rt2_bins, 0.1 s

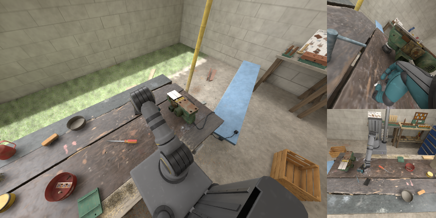R 469 -174 815, -1 0 -100, -36 -93 0, 8, tips 15 25 90, 15 54 91, 5 36 62. Base. Head -38 52. Camera -1 112 1558, 49 -39 -78, -62 -78 0

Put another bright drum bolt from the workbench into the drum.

0 128 128 128 128 128 128 231 128 129 128 128 128 128 128 128 128 128 128 128 128 128
